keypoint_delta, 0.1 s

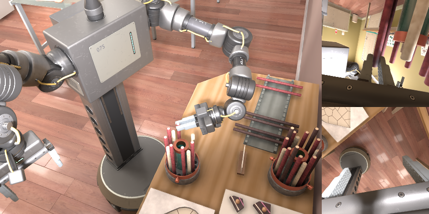R -358 564 323, 0 100 0, -70 0 -71, 110. L -9 786 638, -97 24 -10, 10 0 -100, 13. Base. Camera 1813, -7 73 68, 100 10 0

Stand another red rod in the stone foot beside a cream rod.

R500500500 L500501500502500485499500515 B500500500
